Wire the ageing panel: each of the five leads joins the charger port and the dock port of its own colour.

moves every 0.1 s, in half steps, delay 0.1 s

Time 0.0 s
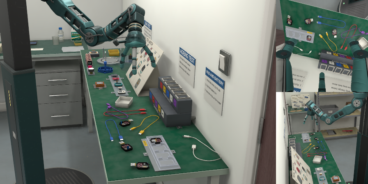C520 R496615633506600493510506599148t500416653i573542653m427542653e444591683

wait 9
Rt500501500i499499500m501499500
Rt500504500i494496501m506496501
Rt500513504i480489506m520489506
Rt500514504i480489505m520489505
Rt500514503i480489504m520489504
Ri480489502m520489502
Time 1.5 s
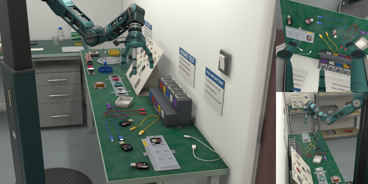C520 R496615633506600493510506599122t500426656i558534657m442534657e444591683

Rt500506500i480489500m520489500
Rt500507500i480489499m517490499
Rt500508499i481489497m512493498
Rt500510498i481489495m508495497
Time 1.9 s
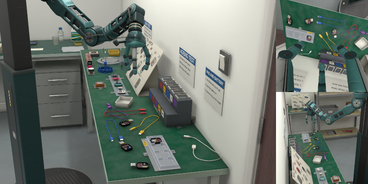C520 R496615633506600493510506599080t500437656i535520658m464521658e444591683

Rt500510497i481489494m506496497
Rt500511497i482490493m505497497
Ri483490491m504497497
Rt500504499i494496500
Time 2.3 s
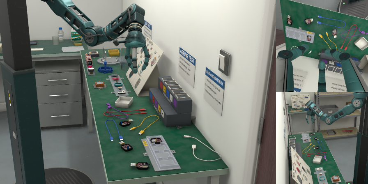C520 R496615633506600493510506599047t500450654i513508652m473515655e444591683

Ri484491489
Ri485491488
Ri485491488
Ri487492486
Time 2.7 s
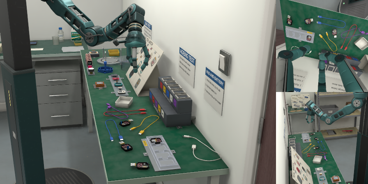C520 R496615633506600493510506599035t500454653i496498643m476514653e444591683

Ri490494488
Ri493496490
Ri496498492
Ri498499493
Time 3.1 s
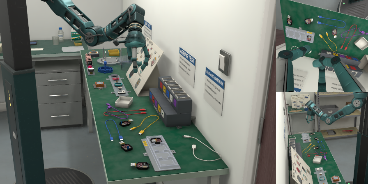C520 R496615633506600493510506599045t500454653i483490628m476514653e444591683

Ri498499493
Ri499499493
Ri499499493
Ri499500493
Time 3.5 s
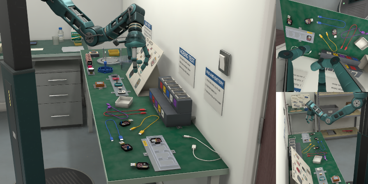C520 R496615633506600493510506599047t500454653i481489620m476514653e444591683

Rt500498499i500500493m508495500
Rt500521498i500500493
Rt500524497i500500493
Rt500524496i500500493
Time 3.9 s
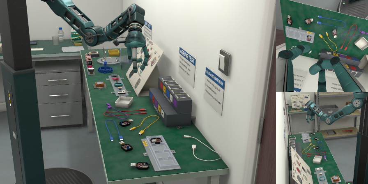C520 R496615633506600493510506599042t500456652i480489611m481511653e444591683

Ri501500493
Rt500506497i501500493
Ri501501494
hold
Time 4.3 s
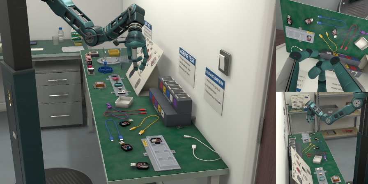C520 R496615633506600493510506599023t500480648i481489602m484509653e444591683

hold
hold
R496514515504506494500
R495530531509514487500
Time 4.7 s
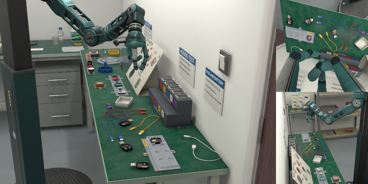C520 R496615634506600493510506599022t500482647i482489599m484509653e444591683

R493542546514518482500
R491548554515522481500
R489552559516524479500
R491554563518524478500
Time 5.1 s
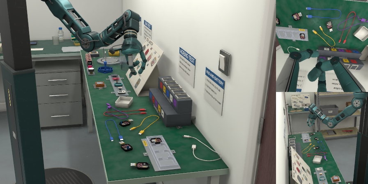C520 R494624644519598501525494597022t500482647i482489599m484509653e438598687

R489554563518524478500
R487554564518524478500
R487552564519526480500
R487550564519526480500
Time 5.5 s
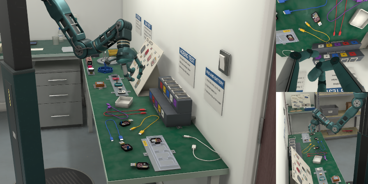C520 R492636658537593508540476589022t500482647i482489599m484509653e428609694

R486546567520526481500
R484544568520526481500
R482542569518526482500
R481540570519528484500
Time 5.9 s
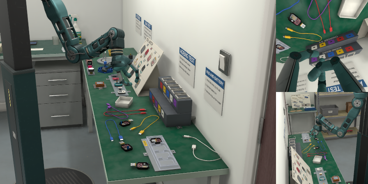C520 R489646673552585512551458575022t500482647i482489599m484509653e416618702

R481534570520528486500
R481530571522528487500
R480528572523528489500
R478526573522530491500
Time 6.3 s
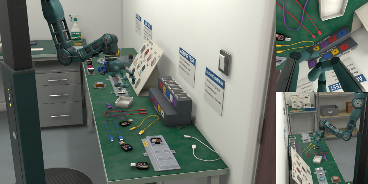C520 R486653688563577512560442555022t500482647i482489599m484509653e404623710

R478522573521530492500
R476516574522530494500
R476512574524530495500
R475512572524530495500
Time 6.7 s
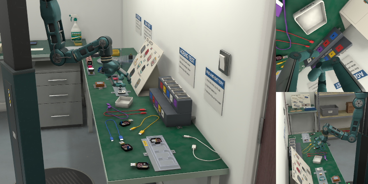C520 R481657704569572509567432531022t500482647i482489599m484509653e392625715

R475508572523528498500
R475504572522528500500
R475502572523528502500
R474500570523528502500
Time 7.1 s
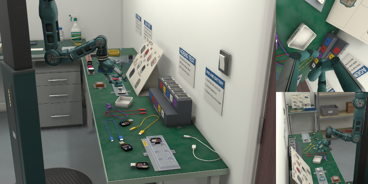C520 R475658720572570505570428504022t500482647i482489599m484509653e384625717

R475496568522528505500
R475492568522528505500
R475490568523526506500
R473490569522526509500
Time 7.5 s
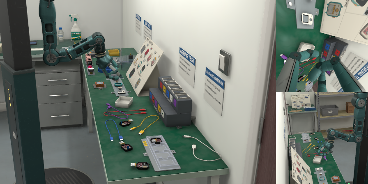C520 R470657735570571501570432477022t500482647i482489599m484509653e381625716

R475486568522528509500
R473484569522528509500
R473484569523528511500
R473482567524526513500
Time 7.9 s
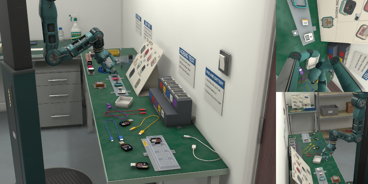C520 R464654750565576499567442453022t500482647i482489599m484509653e382625716

R475482563521526512500
R477482558519524511500
R480486550518520509500
R484488537514514506500
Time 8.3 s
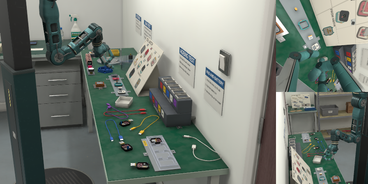C520 R458651763558581499560456433022t500482647i482489599m484509653e386625718

R490494520507508505500
hold
hold
hold
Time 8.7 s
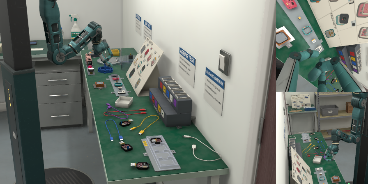C520 R456650767556583500558461428022t500482647i482489599m484509653e387625720

hold
R500498500
R500490500e499490498
R500474500e499474498
R502458499e500462500
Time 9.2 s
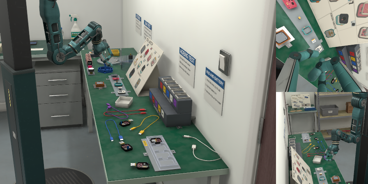C520 R456649767556583500558461428022t500482647i482489599m484509653e387625720

R500452500e503458501
R500452500e503458501
R500460500e499458498
R500474500e494464496
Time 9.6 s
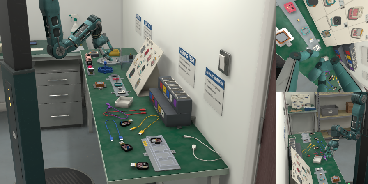C520 R456639767556583500558461428022t500482647i482489599m484509653e388616720

hold
hold
hold
hold
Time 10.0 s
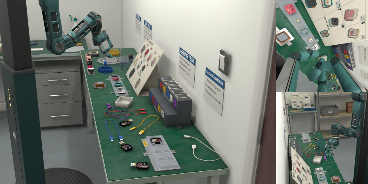C520 R456636767556583500558461428022t500482647i482489599m484509653e387611720

hold
B499500499
B496500494
B490500485
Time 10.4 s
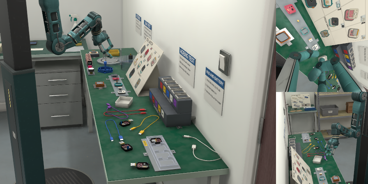C520 R456636767556583500558461428022t500482647i482489599m484509653e387611720

B484500475
R498498496 B479501466
B473501458
R498498497 B468501451
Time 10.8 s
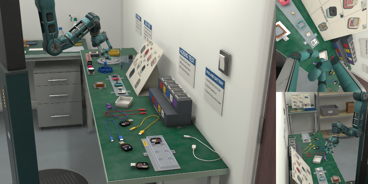C520 R455636755556583495552461424022t500482647i482489599m484509653e383611715

B464502444
B460502437
B456503433
B452503428
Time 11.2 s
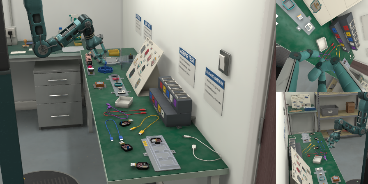C520 R448636731554583486538461416022t500482647i482489599m484509653e371611704

B450504424
B449504422
R498498499 B448504420
R500500500 B446504419
